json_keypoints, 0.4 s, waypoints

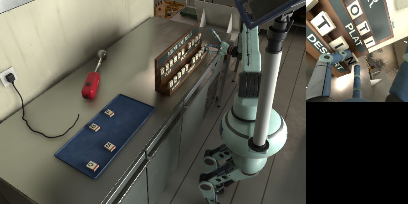R 244 -588 91, 97 -24 -2, -20 -84 51, 99, tips 0 -26 147, 98 57 127, -29 17 146. Base. Camera 122 1044 971, 23 -71 -66, -95 -30 -1
{"arm": {"points": [127.4, -558.9, 93.7, 255.6, -538.3, 60.6, 231.8, -638.0, 121.9], "thumb": [0.0, -26.4, 147.0], "index": [97.6, 56.6, 126.5], "middle": [-29.2, 17.3, 146.3]}, "base": [0.0, 0.0, 0.000]}

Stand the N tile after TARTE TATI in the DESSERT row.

{"arm": {"points": [78.1, -546.3, 106.1, 206.4, -525.7, 73.2, 182.6, -625.3, 134.3], "thumb": [0.0, -26.1, 146.9], "index": [97.4, 56.2, 126.0], "middle": [-29.1, 17.1, 146.4]}}
